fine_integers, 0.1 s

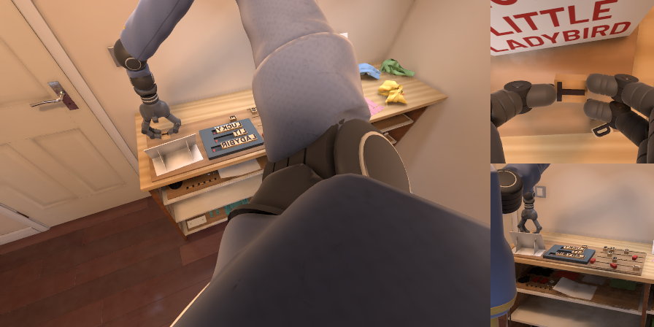R 750 -452 92, 2 0 -100, 69 73 1, 28, tips 0 -28 158, 15 23 160, -15 23 160. Base. Head -59 51. Camera 97 -72 709, 32 -54 -78, -86 -52 0
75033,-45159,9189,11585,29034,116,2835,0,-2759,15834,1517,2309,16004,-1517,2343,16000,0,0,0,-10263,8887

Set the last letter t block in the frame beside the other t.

71145,-48574,12751,7181,30499,53,1332,0,-2505,15732,1517,2119,15945,-1517,2061,15889,2,9,6,-10241,8887
